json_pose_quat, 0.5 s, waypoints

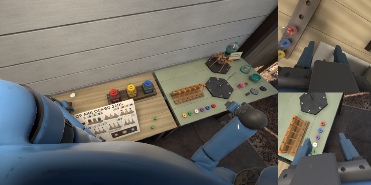R 447 -428 316, 58 -34 -74, -52 -86 -1, 68. L 243 530 190, 14 14 -98, 73 -68 1, 50. Base. Camera 96 16 887, 49 12 -86, 24 -97 0
{"right": {"position": [0.447, -0.428, 0.316], "rotation": [0.090, 0.899, -0.252, 0.347], "gripper": 0.068}, "left": {"position": [0.243, 0.530, 0.190], "rotation": [0.035, -0.912, -0.398, -0.094], "gripper": 0.050}, "base": [0.000, 0.000, 0.000]}

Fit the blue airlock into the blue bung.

{"left": {"position": [0.089, 0.594, 0.125], "rotation": [0.062, -0.848, -0.516, -0.103]}}
